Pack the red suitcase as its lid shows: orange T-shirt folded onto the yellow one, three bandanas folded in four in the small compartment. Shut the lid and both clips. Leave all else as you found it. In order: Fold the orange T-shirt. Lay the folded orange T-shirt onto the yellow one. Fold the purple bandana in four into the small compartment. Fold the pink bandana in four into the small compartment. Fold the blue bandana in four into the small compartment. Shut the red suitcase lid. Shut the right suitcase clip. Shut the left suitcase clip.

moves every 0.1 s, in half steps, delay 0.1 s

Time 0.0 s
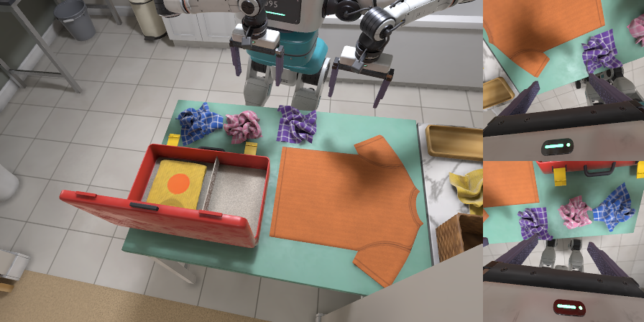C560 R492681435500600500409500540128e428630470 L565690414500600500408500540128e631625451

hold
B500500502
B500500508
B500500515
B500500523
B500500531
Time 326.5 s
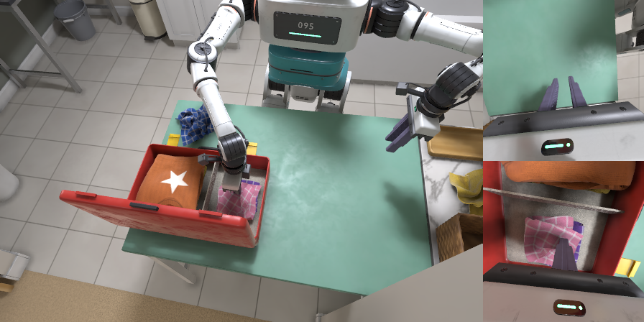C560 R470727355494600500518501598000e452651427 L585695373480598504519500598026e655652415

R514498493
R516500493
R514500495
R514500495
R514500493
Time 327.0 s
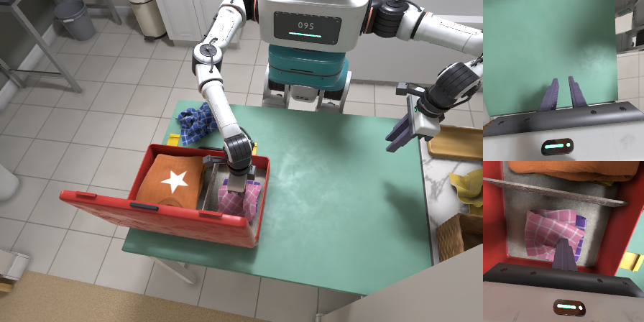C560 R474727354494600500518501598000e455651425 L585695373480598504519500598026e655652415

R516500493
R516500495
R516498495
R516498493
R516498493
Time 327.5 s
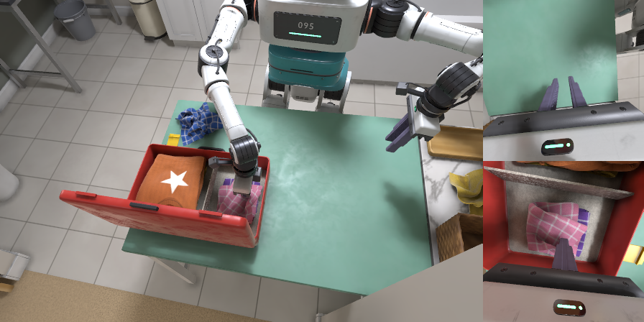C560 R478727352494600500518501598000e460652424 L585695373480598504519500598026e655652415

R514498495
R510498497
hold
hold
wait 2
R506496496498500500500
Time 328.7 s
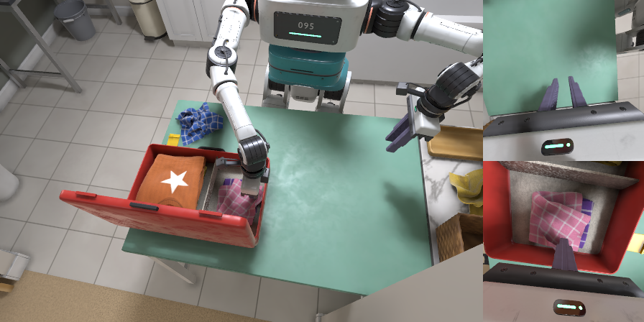C560 R483725350495600499519502598000e466652423 L586695373480598504519500598026e655652415

R502484500494500496500
R502484498496500496500
R502482500496500496500
R502484500496500496500
R498484500496500496500
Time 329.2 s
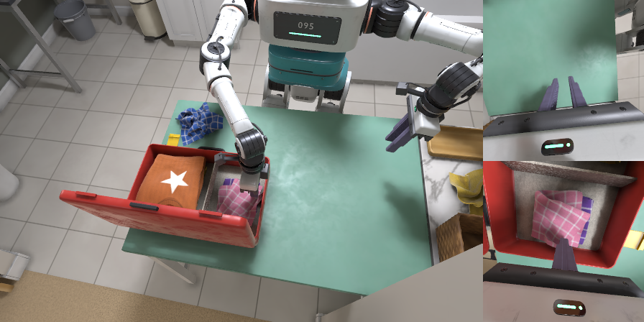C560 R485721350498600495519505598000e461649424 L585695373480598504519500598026e655652415

R498484500496500498500
R498484502496500500500
R496484502496500500500
R496484500496500498500
R496484500496500498500
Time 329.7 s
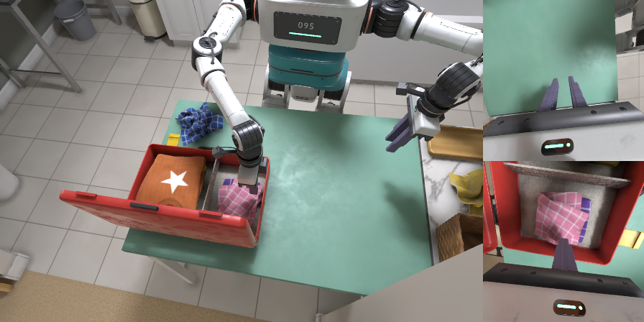C560 R484716350499600491519509598000e456646426 L585695373480598504519500598026e655652415

R496486502496500498500
R494486502496500498500
R494484502496500498500
R494484502496500500500
R492486502496500500500
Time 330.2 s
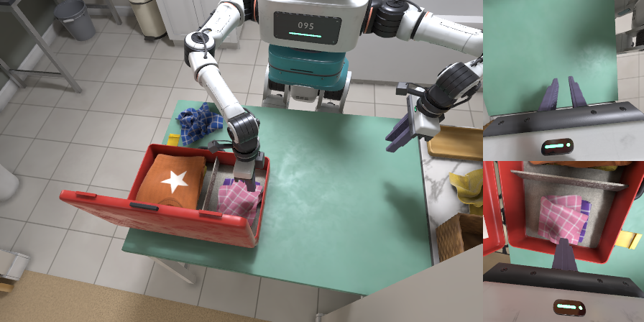C560 R483712350501599486519513597000e451643428 L585695373480598504519500598026e655652415

R492486502
R492486502498500498500
R492486504496500498500
R492488502
R492488502496500500500
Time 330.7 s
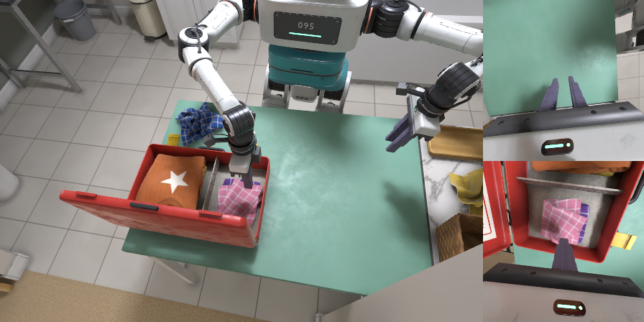C560 R481708351502599483519516597000e447641430 L585695373480598504519500598026e655652415

hold
R498498502
R498500500
hold
R500502500502500500500
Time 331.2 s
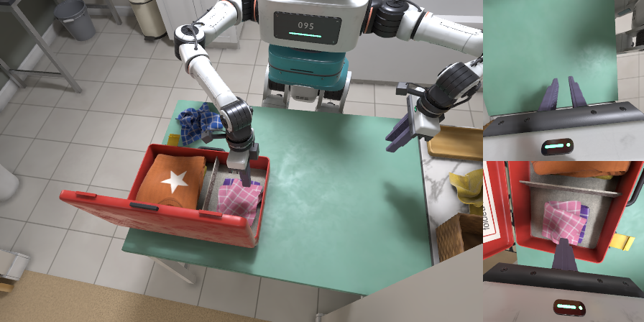C560 R479707352502598481519518596000e445640431 L585695373480598504519500598026e655652415

R498510504504502500500
R496518506506506500500
R497524508510508499500
R497528510512510499500
R497532510512510501500
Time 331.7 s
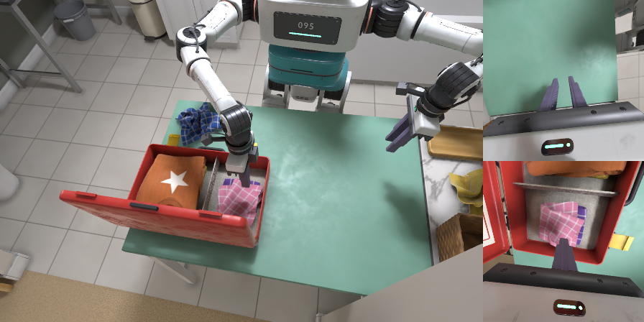C560 R479710353501599486523513596000e446642430 L585695373480598504519500598026e655652415

R497534508510510501500
R499536508510510501500
R497540508512510499500
R498540506510510499500
R500540506506508500500
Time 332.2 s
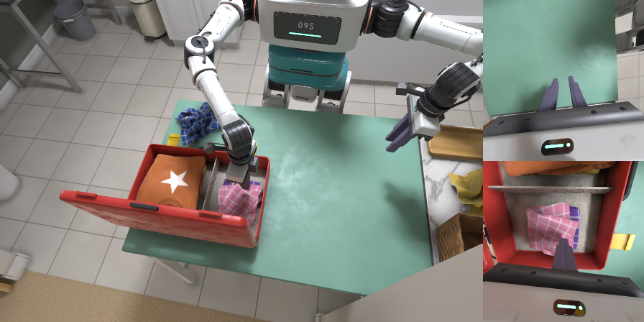C560 R478719355500600497532503595000e451647427 L585695373480598504519500598026e655652415

R500536504504504500500
R500532502
R498518502500496500500
R492506504500490500500
R490500505500488500500
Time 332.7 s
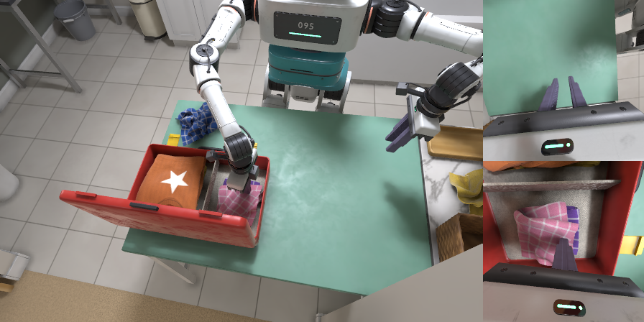C560 R478728356500600501534499594000e453652426 L585695373480598504519500598026e655652415

R492500506500488500500
R490500507500488500500
R488500507500486500500
R490500507500486500500
R490500507500486500500
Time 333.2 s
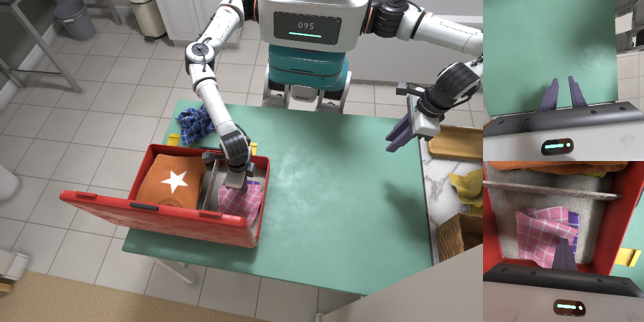C560 R475728358500600501523499597000e449652428 L585695373480598504519500598026e655652415

R488498505500488500500
R490500505500488500500
R490500505500488500500
R490498505500490500500
R494486502500494500500
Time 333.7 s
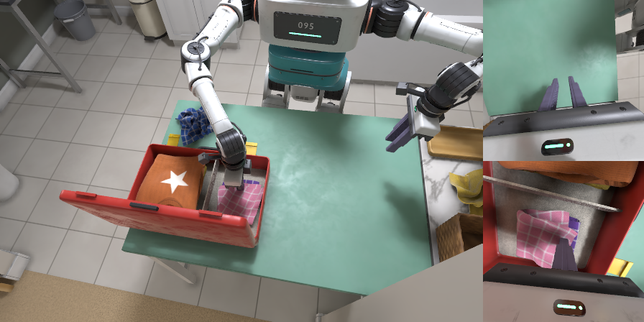C560 R472728359500600500511500599000e446652429 L585695373480598504519500598026e655652415

R500472502
R502462500498500500500
R500458502496502500500
R500456506496506500500
R501454510494508500500e481462517
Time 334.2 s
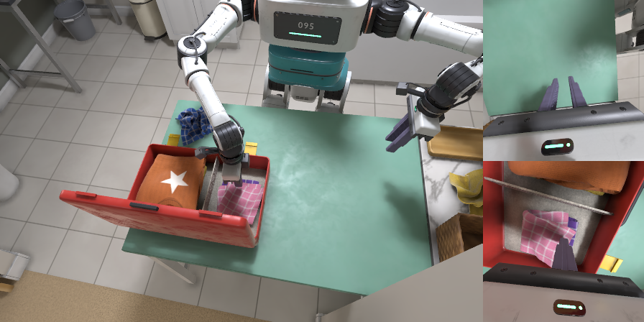C560 R472721360500600499509501600000e444647430 L585695373480598504519500598026e655652415

R501456516492506500500e473460524
R501458522490506503500e468470526
R502460526492508500500e468474528
R502462526492506500500e474472526
R502466526494506500500e476478526
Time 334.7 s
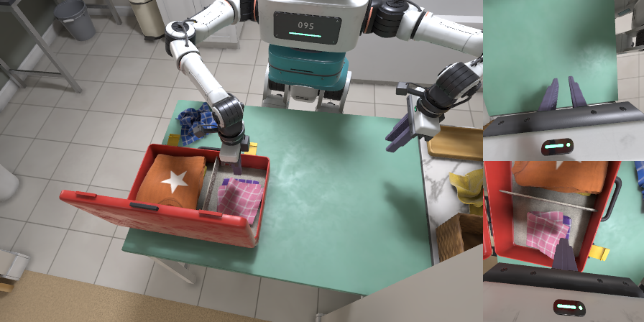C560 R472709365499600491515509598000e437639437 L585695373480598504519500598026e655652415

R504472526494504500500
R501484516
hold
hold
hold
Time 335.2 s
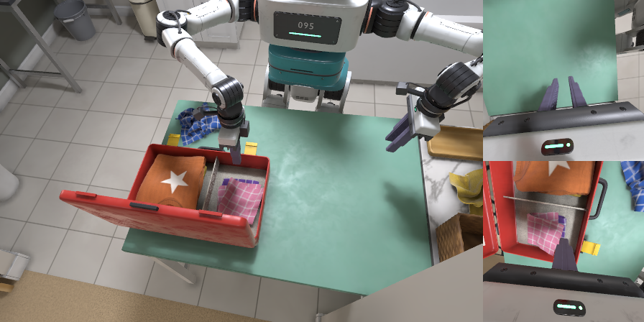C560 R472703369498599486518514597000e432635441 L585695373480598504519500598026e655652415

R501510492502502500500
R501520484504504500500
R499528480506504500500
R499530480506502500500
R497532482506502500500
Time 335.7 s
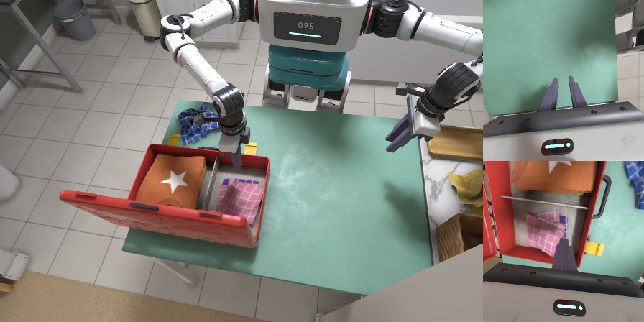C560 R473706367498599489520511597000e435637438 L585695373480598504519500598026e655652415

R499534482506504500500
R499536482506504498500
R499538484506504498500
R497538486506504500500
R497538488506504500500
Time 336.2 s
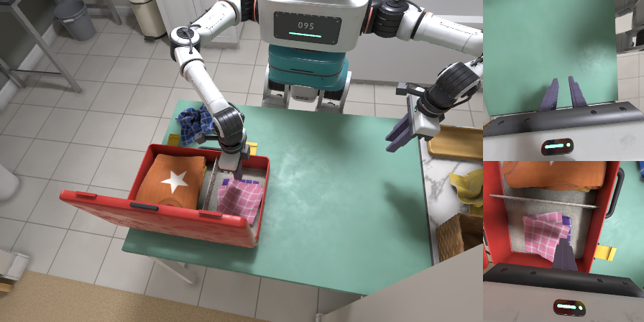C560 R472716362499600496523504597000e441643433 L585695373480598504519500598026e655652415

R499536490504502500500
R500534494504502500500
R498532498
R498528500
R494516500
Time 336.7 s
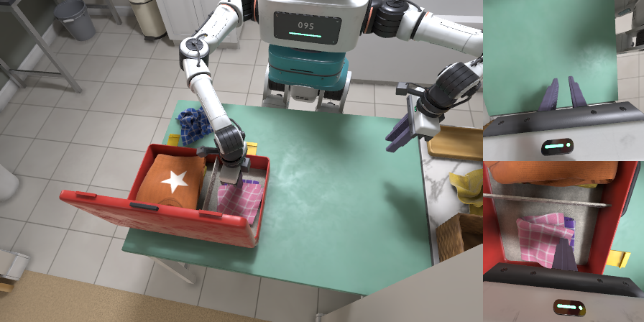C560 R472726360500600501526499597000e446649429 L585695373480598504519500598026e655652415

R490504501500498500500
R490498503500496500500
R490498503500494500500
R488500501500494500500
R488500503500496500500
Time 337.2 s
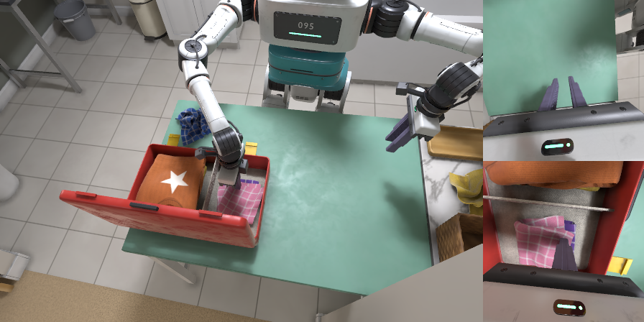C560 R470728360500600501523499597000e445650430 L585695373480598504519500598026e655652415

R488500503500496500500
R488500503500494500500
R490500503500494500500
R490500503500496500500
R490500501500496500500
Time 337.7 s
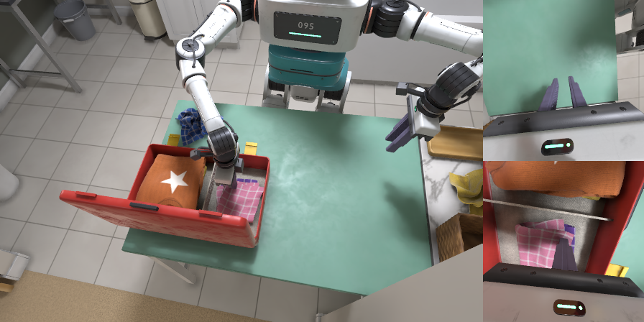C560 R467728361500600501518499598000e443650431 L585695373480598504519500598026e655652415

R490496501500496500500
R494484502
R498470500
R498462500498500500500
R498458502
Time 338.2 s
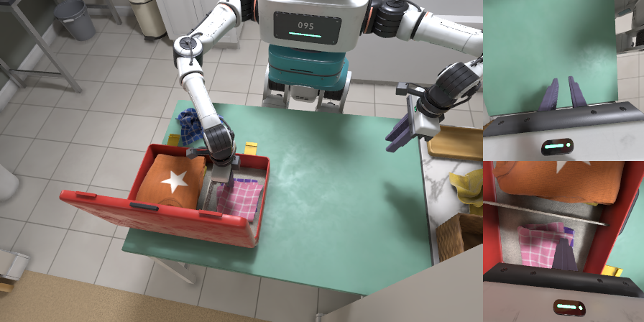C560 R465724361500600501516500599000e441649432 L585695373480598504519500598026e655652415

R497454508496502500500
R495454512494502500500
R493454516494502500500
R491456523494502502500
R492460529494502502500
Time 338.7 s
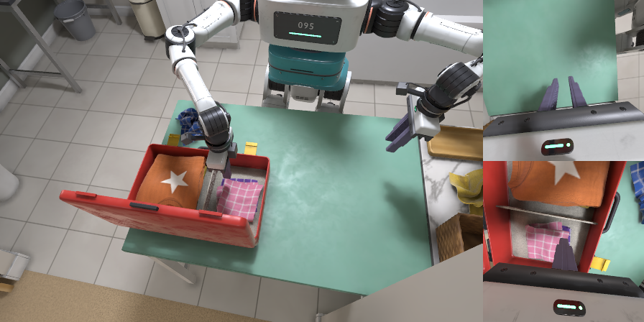C560 R463712364499600496517504598000e436642436 L585695373480598504519500598026e655652415

R490462531494502500500
R490466529496502500500e474474532
R492474527496502500500
R497486516
R498496506
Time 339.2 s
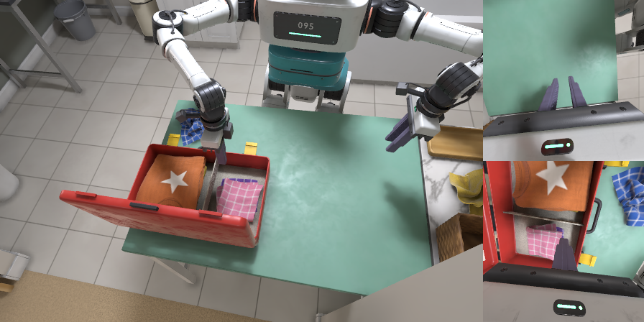C560 R461702371498599490519510598000e428635445 L585695373480598504519500598026e655652415

hold
hold
R489498517502494502531
R478496533502490504500
R471494542500486504500
